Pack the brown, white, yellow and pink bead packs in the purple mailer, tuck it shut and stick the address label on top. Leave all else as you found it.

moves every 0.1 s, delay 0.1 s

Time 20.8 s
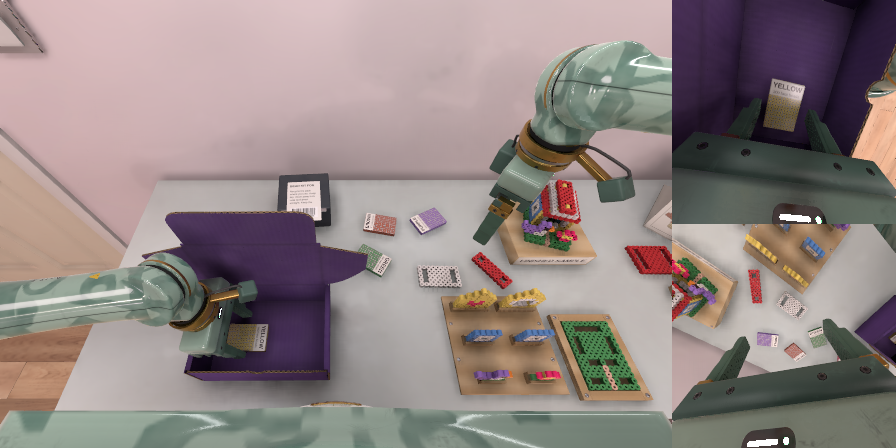C555 R561598321500600500432499427103e621534282 L456642290526597500499500400062e377569266 E500555

R448516506501500500495 L469456497500498502500
R447516506e458505533 L456468496500498503500
R447516505500500500495 L448481494499497503500
R447516506 L444491495499497503500
R448516506501500501495 L443497498499497504504
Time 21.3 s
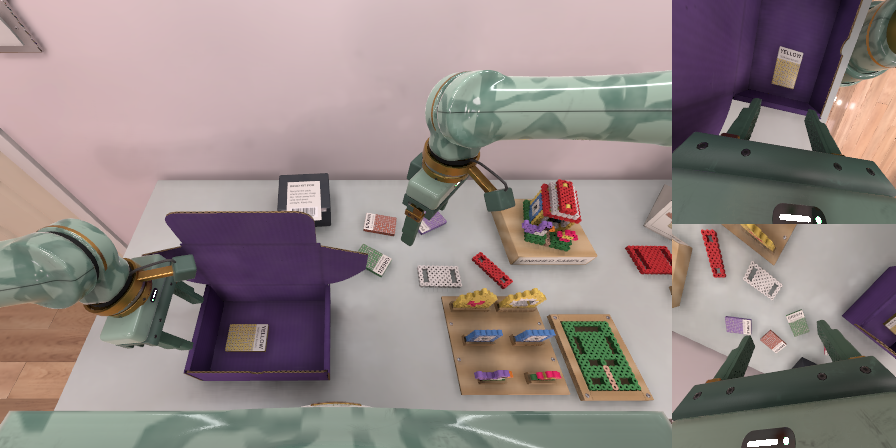C555 R534606325500600499432500427088e600537300 L439622288522597501503500400062e365551254 E500555

R448516507 L443500507499496505500
R448516507501500500495 L447500517499496505500
R448516507 L457500531499496505500
R448517507501500501494 L468500543500496505500
R450521507501500501500 L483500552500496505500
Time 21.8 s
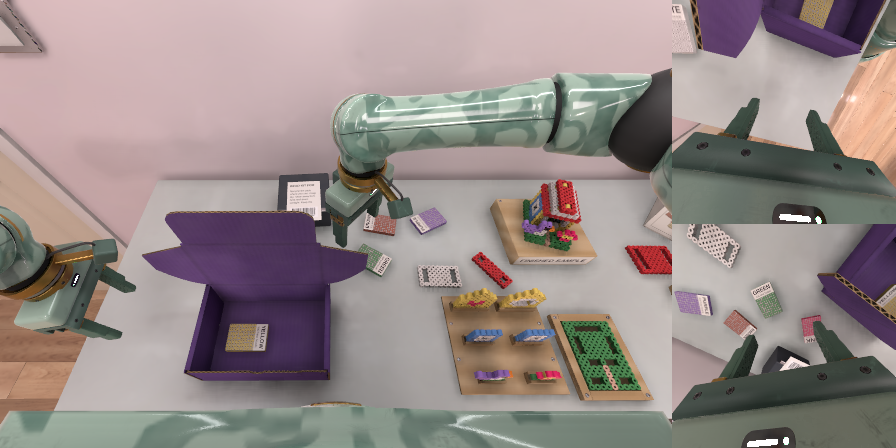C555 R507615328501600499432500427078e574543309 L411622295515599501510499400066e362540242 E500555

R455527506 L494500555500496504506
R465534504 L502500557500496504500e515520546
R477538503 L507500556500496505500
R488534502e482520493 L514499555500497505500
R496524501 L522500552500497504500
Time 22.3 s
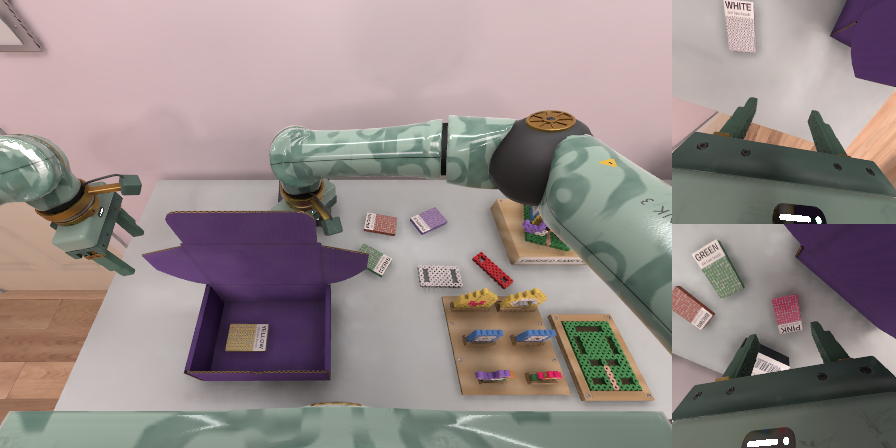C555 R486630331500600499432500427072e551555308 L408622323508600500517499401072e368550262 E500555

R500513500 L532504546500497504500
L538510538501497504500
L534523528501497504500
L525534518
L514534509
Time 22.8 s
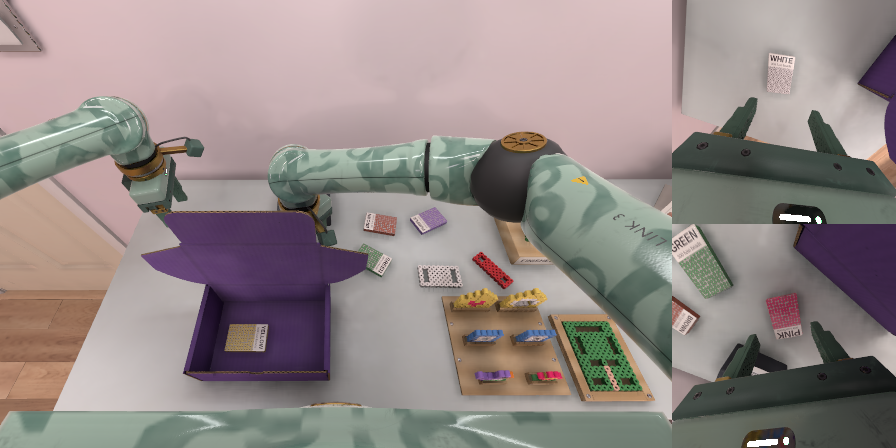C555 R484637331500600500432500427072e548559306 L422626345502600500522499402072e384558284 E500555

L506526503
L502514500
hold
hold
hold
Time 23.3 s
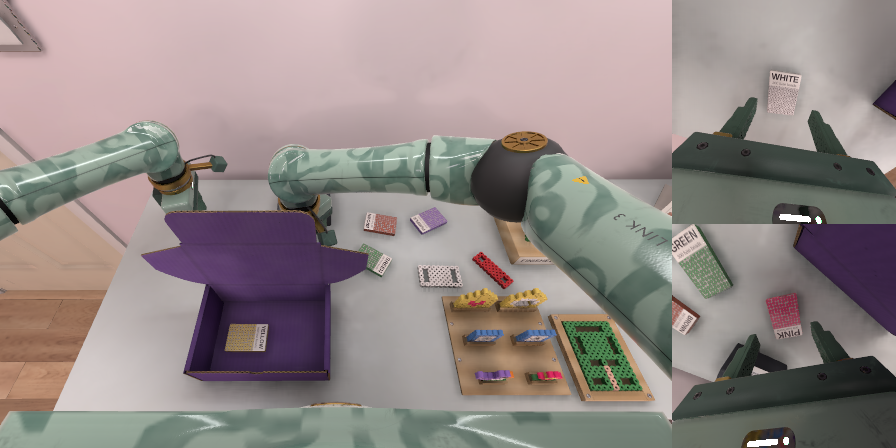C555 R485637331500600500432500427072e548559306 L426637348501600500522500403072e390564287 E500555

R500511498500501500495
R499523496
R499527496500501500500
R500524497501502500496
R500520498
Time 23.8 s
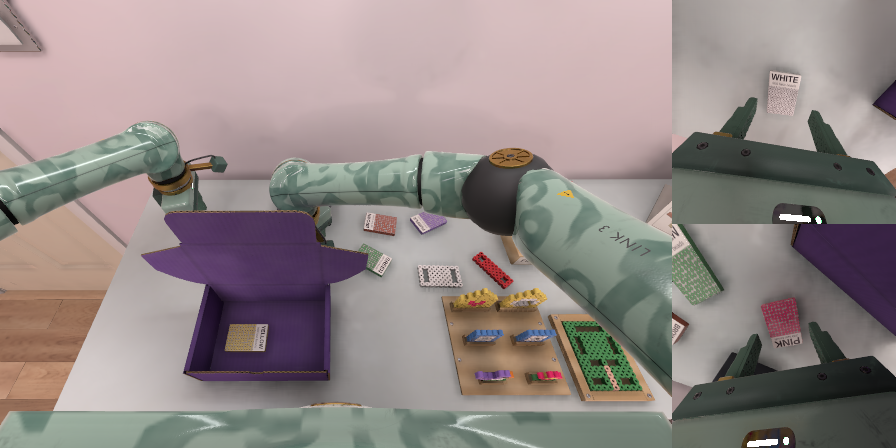C555 R484644330500600499431499428067e546564304 L426637348501600500522500403072e390564287 E500555

R500516499
R500509500
R500503500
hold
hold
R501500500500500500495
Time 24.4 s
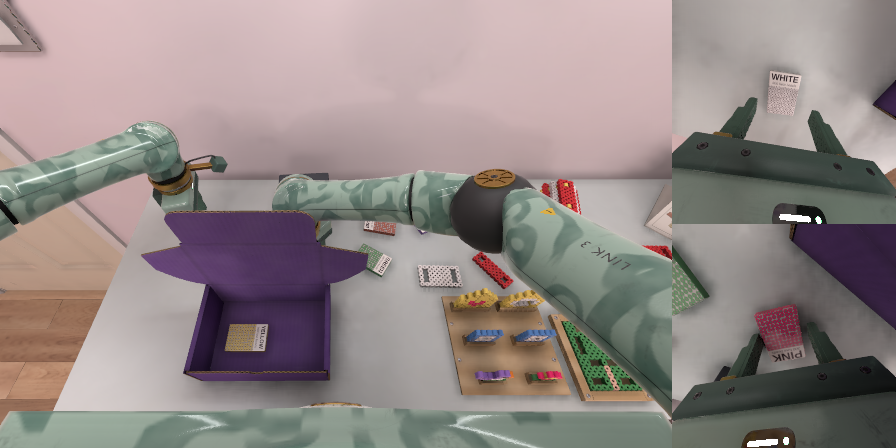C555 R484651330500600500430500429063e545568302 L426637348501600500522500403072e390564287 E500555

hold
R501500500500500500495
hold
R500500499500500499495
hold
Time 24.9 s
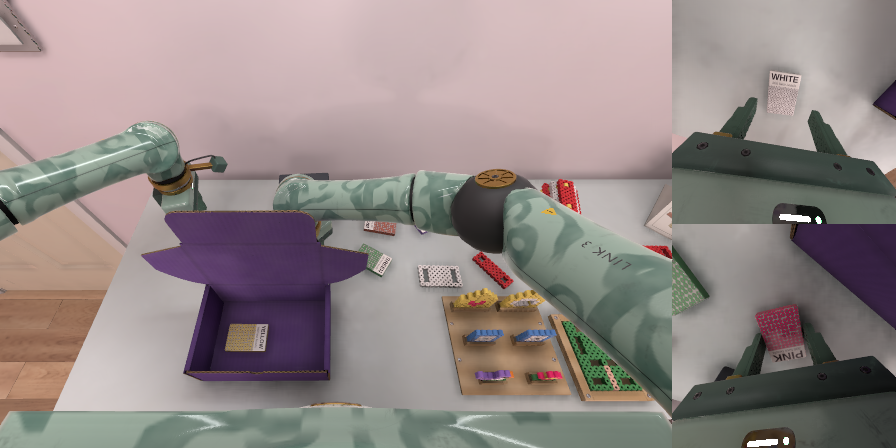C555 R484651330499600500430500429053e545568302 L426637348501600500522500403072e390564287 E500555

R500500499500500500495
hold
R500500500500500500495
hold
hold
R500488499
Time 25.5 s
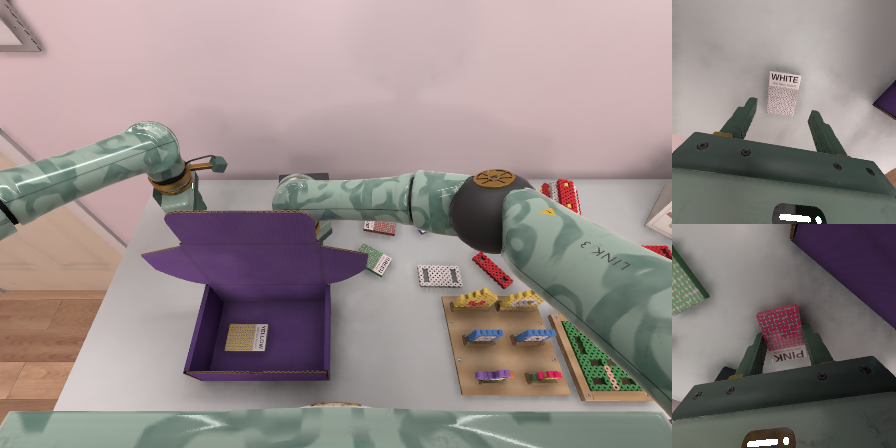C555 R484651330500600500430500429049e544568302 L426637348501600500522500403072e390564287 E500555

R501474499
R503460500e513473512
R506452500500499500500
R517450500499497500500
R529455500499495500500
